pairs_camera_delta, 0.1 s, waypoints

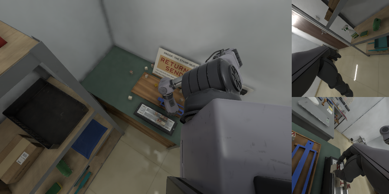R 164 106 897, -11 58 81, 56 71 -43, 5, tips 14 32 123, 22 59 125, 5 44 67, -11 40 59, -27 38 54. L -149 630 615, -3 69 72, 96 -18 22, 96, tips 15 12 123, 26 -105 124, 5 -106 125, -16 -106 122, -40 -102 103. Base. Head -83 66. Camera 1751, 0 -41 -91

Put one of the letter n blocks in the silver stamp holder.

R: position x=-11 y=+0 z=-10 rotation rx=-0.1 ry=+3.7 rz=+8.1 grip=-5 thumb thumb_x=+3 thumb_y=+13 thumb_z=-4 index index_x=-1 index_y=-12 index_z=-5 middle middle_x=+0 middle_y=+0 middle_z=-2 ring ring_x=+0 ring_y=+1 ring_z=-2 little little_x=+0 little_y=+1 little_z=-2 | L: position x=+0 y=+0 z=+0 rotation rx=-0.1 ry=+0.0 rz=+0.0 thumb thumb_x=+0 thumb_y=+0 thumb_z=+0 ring ring_x=+0 ring_y=+0 ring_z=+0 | base forward=+0 left=+0 turn_left=+0.0 | head pan=+0.3 tilt=+0.0
